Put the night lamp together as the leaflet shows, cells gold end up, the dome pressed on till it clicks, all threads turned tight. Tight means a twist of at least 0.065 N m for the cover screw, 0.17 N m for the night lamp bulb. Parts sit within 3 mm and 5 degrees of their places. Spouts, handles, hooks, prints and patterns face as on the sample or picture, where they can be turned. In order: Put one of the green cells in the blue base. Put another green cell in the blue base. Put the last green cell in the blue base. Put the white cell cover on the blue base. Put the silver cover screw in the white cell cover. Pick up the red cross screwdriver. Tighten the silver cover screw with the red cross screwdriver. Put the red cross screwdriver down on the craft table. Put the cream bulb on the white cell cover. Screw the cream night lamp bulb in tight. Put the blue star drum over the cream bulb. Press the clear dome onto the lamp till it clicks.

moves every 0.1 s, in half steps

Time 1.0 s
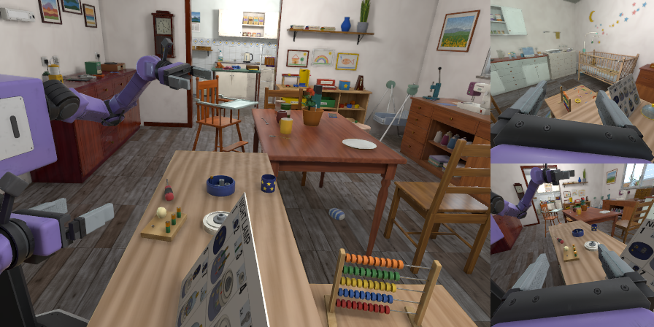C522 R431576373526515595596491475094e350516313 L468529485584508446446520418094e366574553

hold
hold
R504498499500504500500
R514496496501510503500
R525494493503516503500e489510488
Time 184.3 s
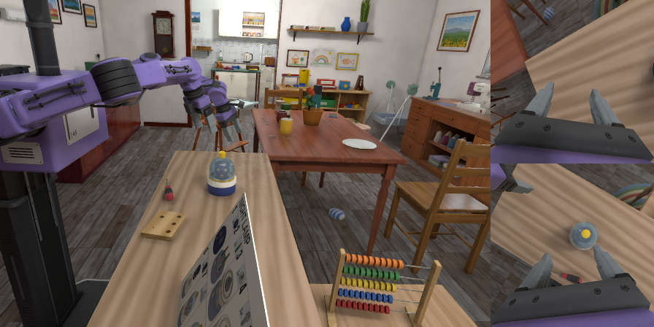C522 R467576519526593524569500428086e429524425 L492601583538592512452531418068e395529604

hold
hold
hold
hold
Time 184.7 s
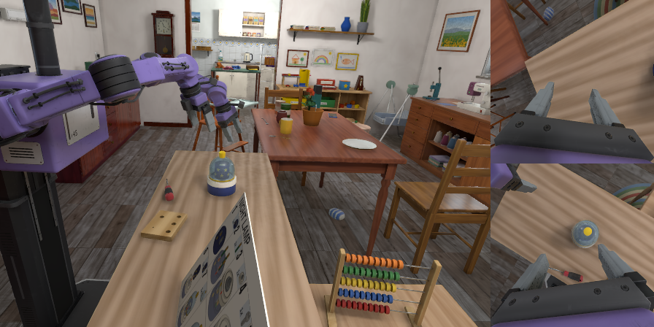C522 R465575519526593524569500428094e428523425 L493602583538592512452531418068e395529604

hold
hold
hold
hold
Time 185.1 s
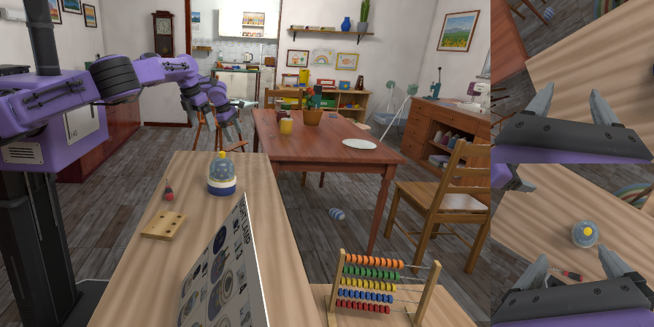C522 R465575519526593524569500428094e428523425 L493602583538592512452531418068e395529604

hold
hold
hold
hold
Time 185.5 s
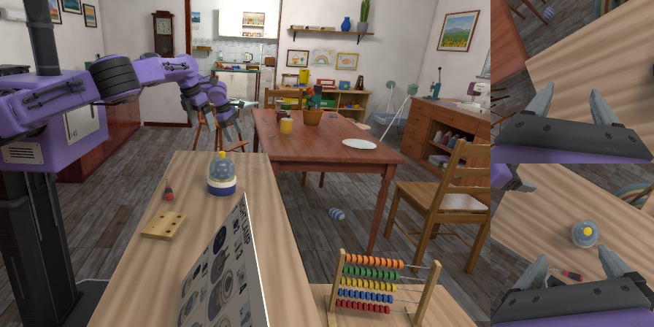C522 R465575519526593524569500428094e428523425 L493602583538592512452531418068e395529604

done
